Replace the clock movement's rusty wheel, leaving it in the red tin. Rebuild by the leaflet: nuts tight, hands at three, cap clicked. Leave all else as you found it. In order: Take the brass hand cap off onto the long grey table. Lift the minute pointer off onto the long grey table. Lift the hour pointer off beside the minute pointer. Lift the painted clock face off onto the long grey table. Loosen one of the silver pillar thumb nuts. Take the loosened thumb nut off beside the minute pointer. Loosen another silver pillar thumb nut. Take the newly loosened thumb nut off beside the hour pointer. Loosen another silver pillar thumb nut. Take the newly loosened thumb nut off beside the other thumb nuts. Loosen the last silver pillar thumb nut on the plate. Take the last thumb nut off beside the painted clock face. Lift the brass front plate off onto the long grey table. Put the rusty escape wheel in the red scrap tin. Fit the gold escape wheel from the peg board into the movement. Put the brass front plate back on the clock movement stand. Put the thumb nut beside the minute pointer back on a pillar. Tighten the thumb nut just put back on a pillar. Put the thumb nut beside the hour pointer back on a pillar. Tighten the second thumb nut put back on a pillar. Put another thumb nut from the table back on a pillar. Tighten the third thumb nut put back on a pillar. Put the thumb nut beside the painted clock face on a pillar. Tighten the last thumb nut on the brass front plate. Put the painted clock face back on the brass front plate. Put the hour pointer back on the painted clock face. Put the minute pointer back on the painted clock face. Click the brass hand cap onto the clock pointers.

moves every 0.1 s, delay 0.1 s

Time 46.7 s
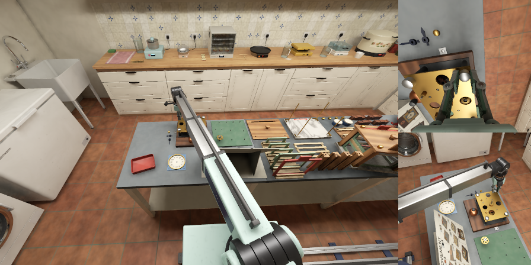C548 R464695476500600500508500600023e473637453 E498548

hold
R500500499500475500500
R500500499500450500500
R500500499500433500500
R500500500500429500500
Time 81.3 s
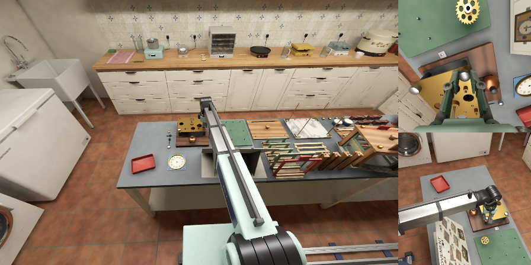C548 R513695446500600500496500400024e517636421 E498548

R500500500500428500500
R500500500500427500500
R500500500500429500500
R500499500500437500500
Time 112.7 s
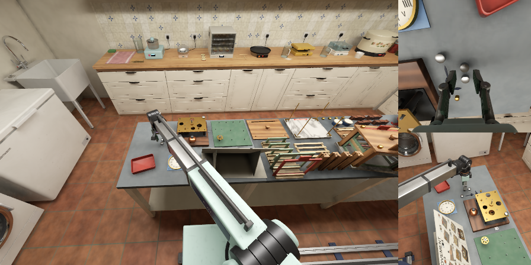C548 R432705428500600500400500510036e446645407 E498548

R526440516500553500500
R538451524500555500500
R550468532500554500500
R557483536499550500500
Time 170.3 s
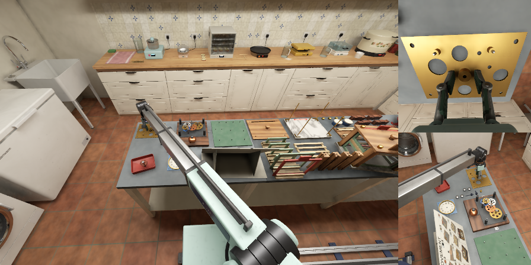C548 R403717464500600500400500495042e417657443 E498548

R500500500500500500460
R500500500500500500461
hold
hold
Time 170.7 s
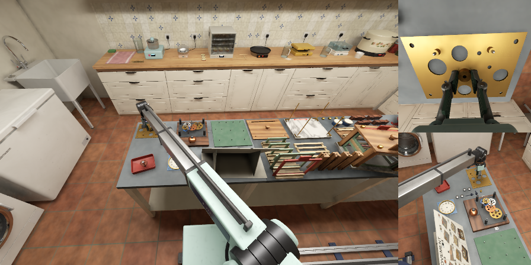C548 R403717464500600500400500495027e417657443 E498548

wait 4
R500490500
R500479500
R500462500
R501447499
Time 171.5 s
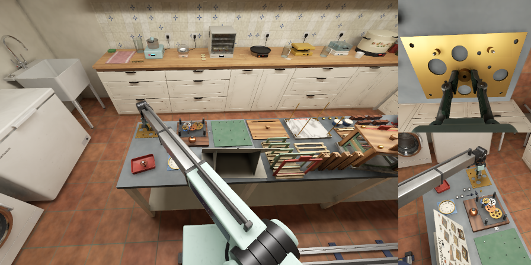C548 R404717463500600500400500496027e418655442 E498548

R501432499
R503427500
R511427499
R523437498
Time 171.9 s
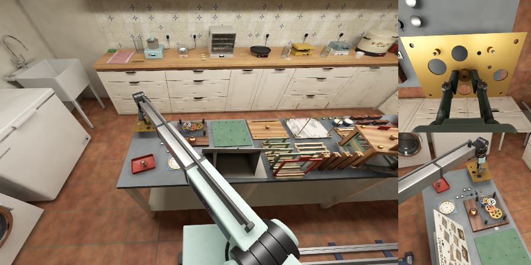C548 R404699463500600500400500496027e418640442 E498548

R542454498
R557471498
R569484497
R572492497
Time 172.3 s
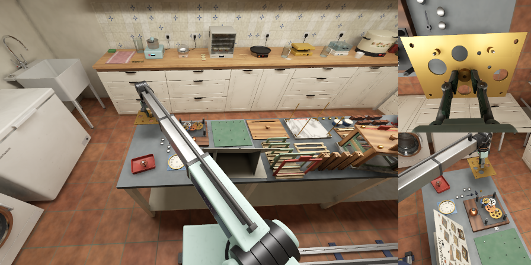C548 R416681463500600500400500496027e430624441 E498548

R574495497
R574496497
R574496497
R574496496
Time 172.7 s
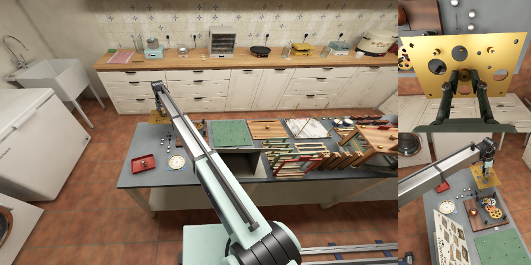C548 R444677462500600500400500497027e458621438 E498548

R574496496
R574496496
R571498497
R565502497
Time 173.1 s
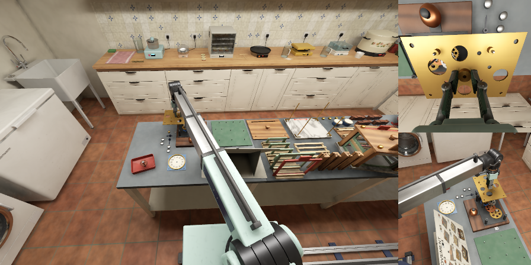C548 R470677460500600500400500496027e481621436 E498548

R550507498
R533511498
R516508499
R506503499
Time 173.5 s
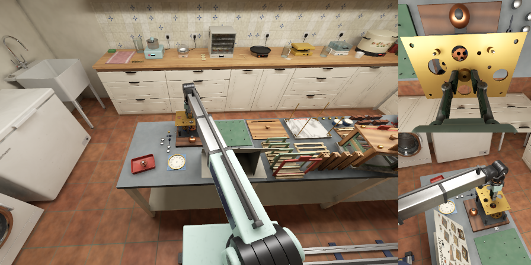C547 R486681460500600501400500497027e493623435 E498548

hold
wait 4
R499495499
hold
hold
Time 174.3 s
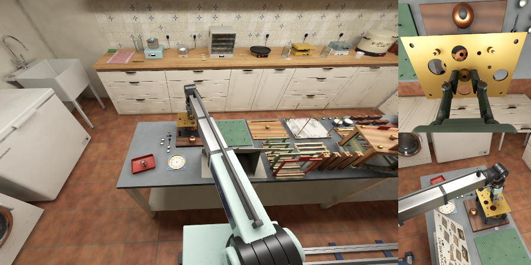C548 R488682460500600500400500497027e494625435 E498548

hold
R501496499
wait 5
R500499499
R500502499
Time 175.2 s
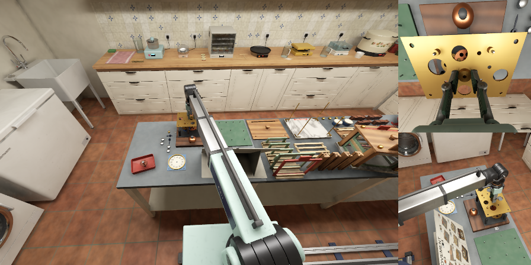C548 R488682459500600500400500497027e494625435 E498548

R500505499
R500505500
R500502499
hold
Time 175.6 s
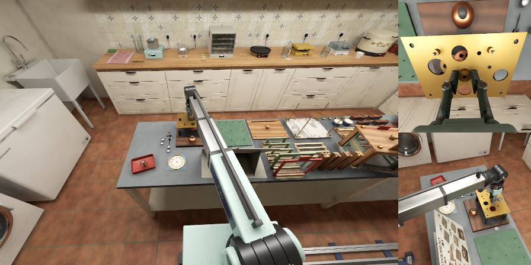C548 R488685459500600500400500497027e494628435 E498548

R500497499
hold
hold
R500503499
R500510499
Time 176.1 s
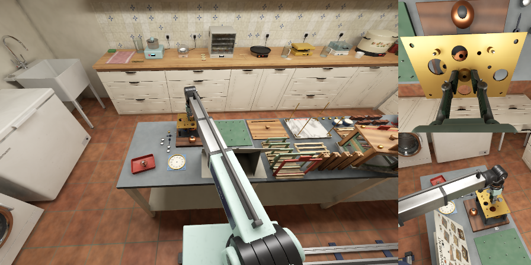C548 R488686459500600500400500497027e494628435 E498548

R500515499
R500515500
R500511500
R500508500
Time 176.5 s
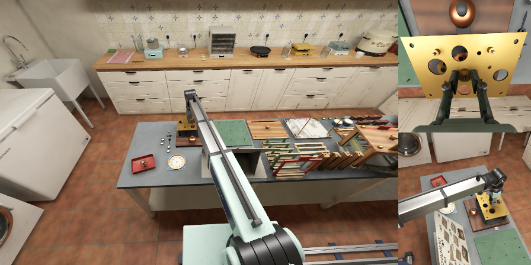C548 R487693459500600500400500497027e494634435 E498548

R500506499
R501505499
R501502499
hold
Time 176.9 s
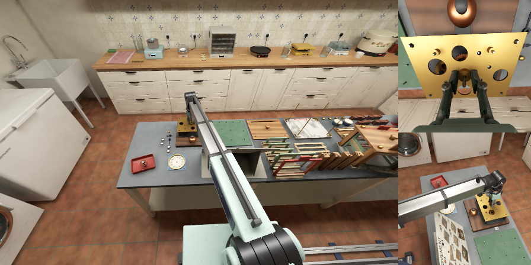C548 R488696459500600500400500497027e494637435 E498548

hold
R500500499500500500514
hold
hold
hold
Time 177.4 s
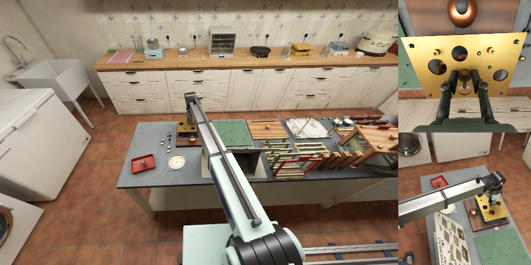C548 R489696461500600500400500495042e495637436 E498548

hold
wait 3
R500500501
R500501501
hold
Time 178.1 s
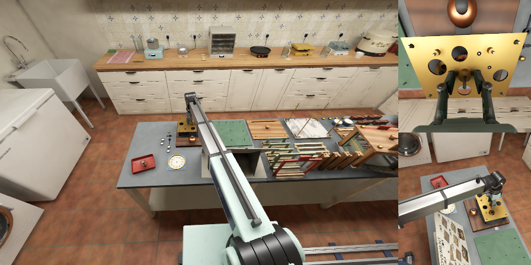C548 R489696461500600500400500495042e495638437 E498548

hold
hold
R500490500
R500479500
R500468500
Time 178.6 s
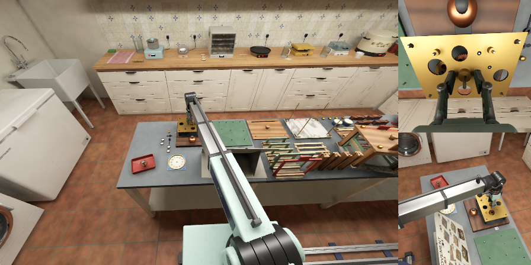C548 R489696461500600500400500495042e495637437 E498548

R499464499500500500495
R494468494
R487474487
R475483476
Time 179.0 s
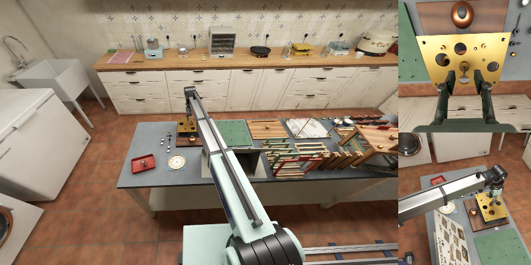C548 R487683460500600500400500495037e493625435 E498548

R464489466
R456494458
R453497454
R451499453
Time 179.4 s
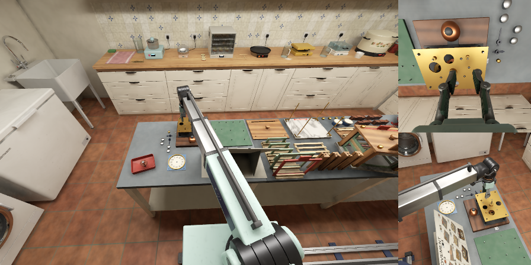C548 R477679450500600501400500495037e485622426 E498548

R450501452
R451508453
R454517455
R461532462
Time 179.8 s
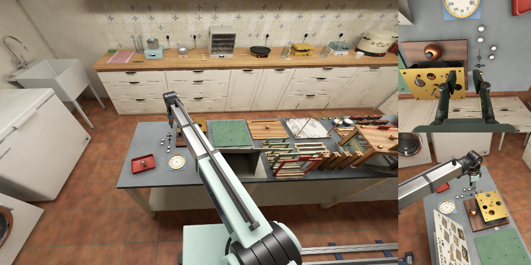C548 R457681431500600501400500495037e466624406 E498548

R468545470
R479553481
R489555489
R496546495
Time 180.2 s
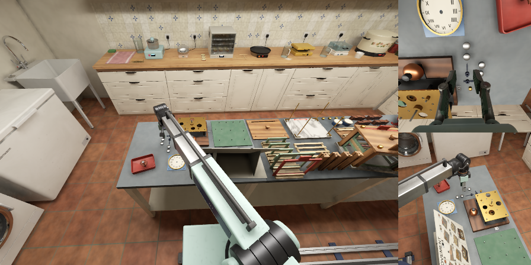C548 R447696421500600501400501496037e459639399 E498548

R499535498
R500520500
hold
hold
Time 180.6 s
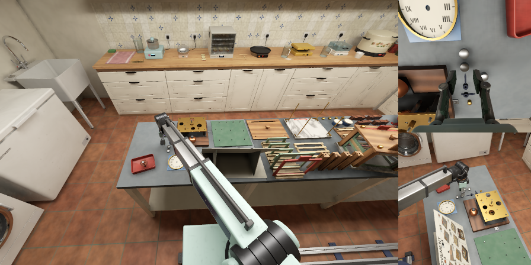C548 R446708420500600500400500495037e459648399 E498548

hold
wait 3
R500509500
R500517500499500500500
R500523500
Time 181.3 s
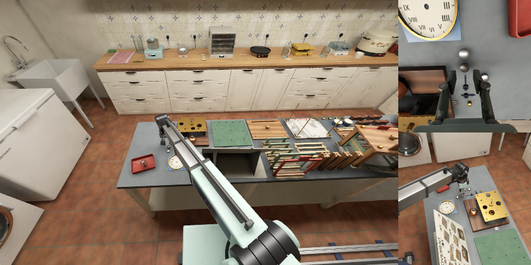C548 R446709420500600500400500495037e459648399 E498548

R500522500
R500516500
R500510500
hold
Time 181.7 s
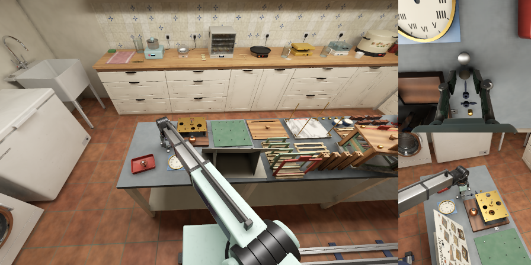C548 R446717420500600500400500495037e459655399 E498548

hold
R500500500500500500463
hold
hold
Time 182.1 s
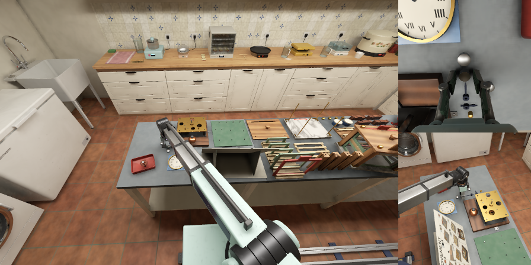C548 R446718420500600500400500495037e459656399 E498548

hold
hold
hold
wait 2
R500489500500499500500
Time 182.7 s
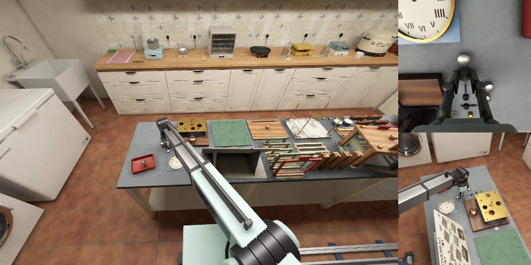C548 R446718420500600500400500495023e459656399 E498548

R500477500500495500500
R500461501500477500500
R501451503500457500500
R502447508500441500500
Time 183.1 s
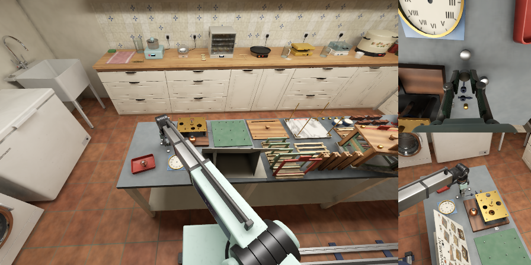C548 R446706421500600500404500471023e459646399 E498548

R505450514500435500500
R507458523500432500500
R510466531500432500500
R513475540500432500500
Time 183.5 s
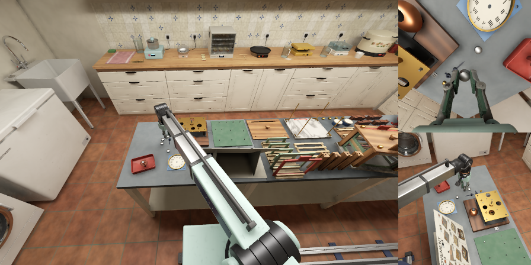C548 R448690428500600500455500411023e461632406 E498548

R516483548500432500500
R517491555500432500500
R519496560500432500500
R520500564500436500500
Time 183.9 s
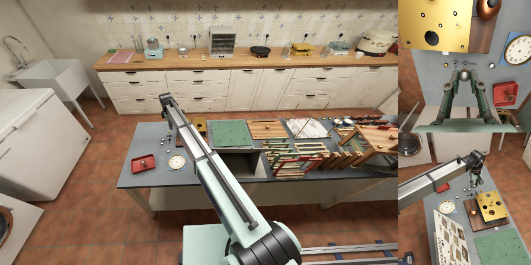C548 R453685443500600499526499404023e464628419 E498548

R521501565501439500500
R521505563501439500500
R519508557500438501500
R515513543500438500500
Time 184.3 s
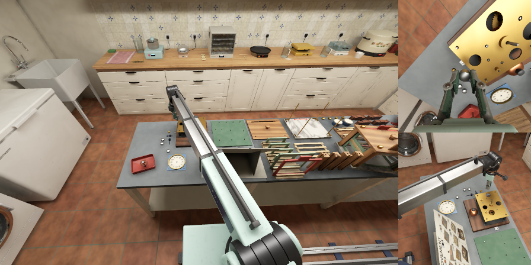C548 R462687468500600499591500457023e471629445 E498548

R509515528500442500500
R505512514501460500500
hold
hold
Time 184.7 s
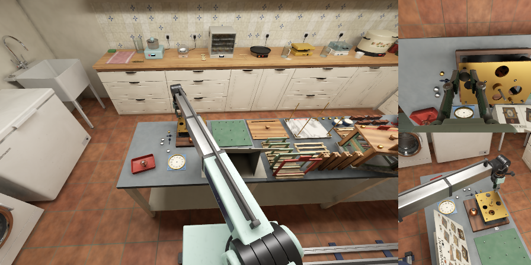C548 R464691476500600500600500509023e473633453 E498548

hold
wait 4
R499502500500499500500
R499505500
R500507500
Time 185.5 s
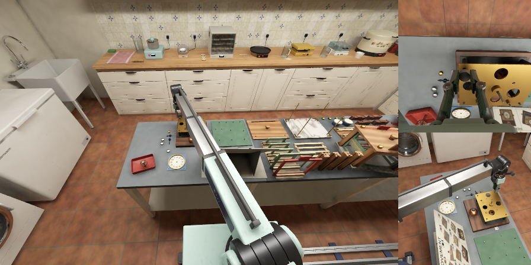C548 R464691476500600500599500511023e473634452 E498548

R500507500
R500507500
R500507500
R500505500
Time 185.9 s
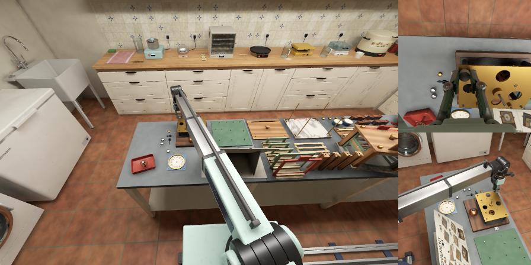C548 R464694476500600500599500511023e473635452 E498548

hold
hold
R500501500500525500500
R500501500500550500500
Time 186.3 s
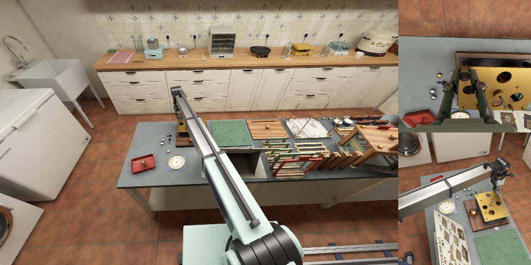C548 R464695476500600500600500509023e473636453 E498548

R500501500500567500500
R500501500500571500500
R500501500500572500500
R500501499500573500500
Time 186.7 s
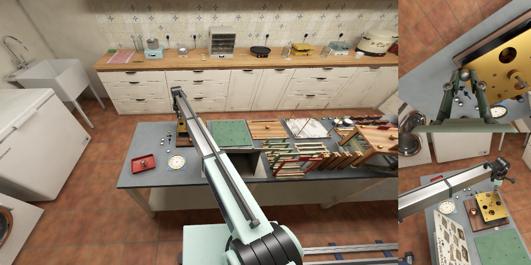C548 R464695476500600500577500436023e473636453 E498548

R500501499500573500500
R500501499500573500500
R500501500500572500500
R500501500500572500500
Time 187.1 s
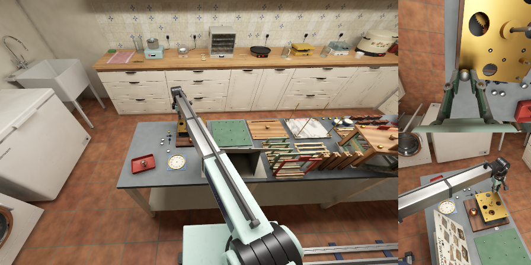C548 R464695476500600500498500400023e473636453 E498548

R500501500500572500500
R500501499500573500500
R500500499500573500500
R500500499500573500500
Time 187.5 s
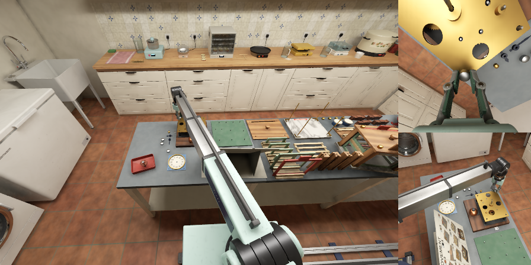C548 R464695476500600500421500439023e473636453 E498548

R500500499500573500500
R500500499500573500500
R500500499500572500500
R500500499500572500500
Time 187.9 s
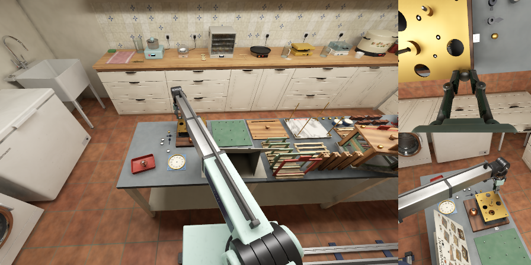C548 R464695476500600500403500523023e473636452 E498548

R500500499500573500500
R500500499500573500500
R500500500500573500500
R500500500500572500500
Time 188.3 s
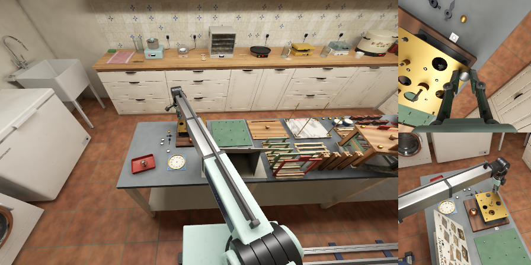C548 R464695476500600500457500590023e473636452 E498548

R500500500500572500500
R500500499500571500500
R500500499500563500500
R500500499500554500500
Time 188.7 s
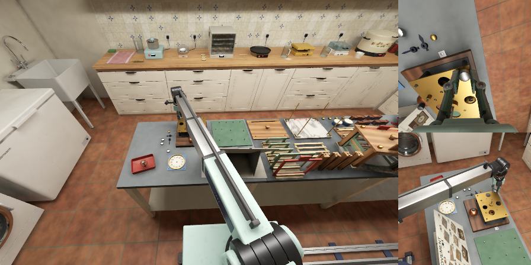C548 R464695476500600500542500591023e473636452 E498548

R500500500500542500500
R500500500500531500510
R500500500500519500508
hold
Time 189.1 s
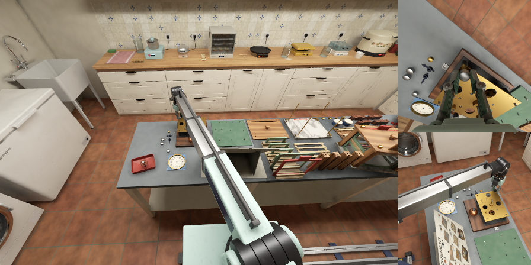C548 R464695476500600500580500560028e473636452 E498548

hold
R500500500500496500500
R500500500500475500500
R500500500500451500500
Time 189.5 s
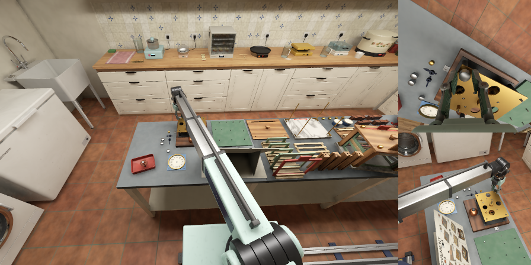C548 R464695476500600500581500559031e473636453 E498548

R500500500500435500500
R500500500500429500500
R500500500500428500500
R500500500500428500500
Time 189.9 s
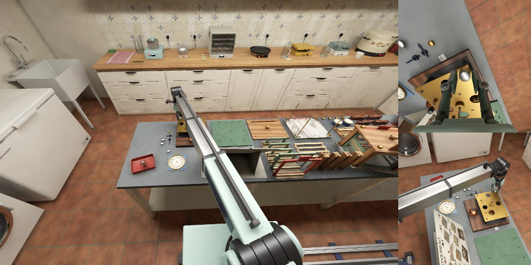C548 R464695476500600500517500599031e473636452 E498548

R500500500500428500500
R500500500500427500500
R500500500499427500500
R500500500499427500500
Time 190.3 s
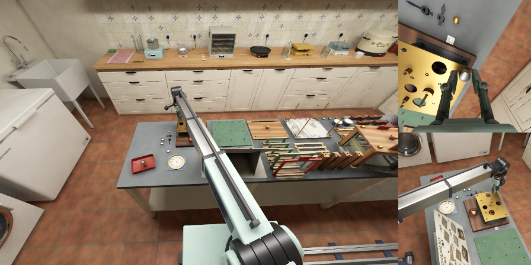C548 R464695476500600500434500575031e473636452 E498548

R500500500500428500500
R500500500500428500500
R500500500500427500500
R499500500500427500500
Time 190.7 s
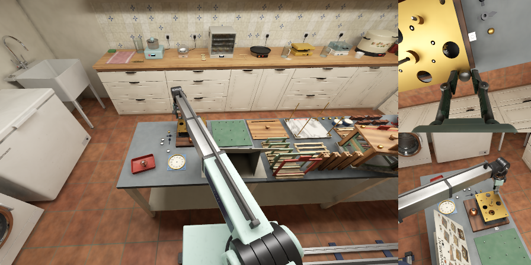C548 R464695476500600500400500496031e473636453 E498548

R499500500500427500500
R500500500500428500500
R500500500500428500500
R500500500500427500500
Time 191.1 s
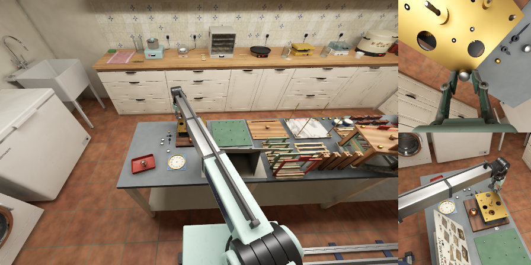C548 R464695476500600500432500426031e472636453 E498548

R500500500500427500500
R500500500500429500500
R500500500500437500500
R500500500500447500500
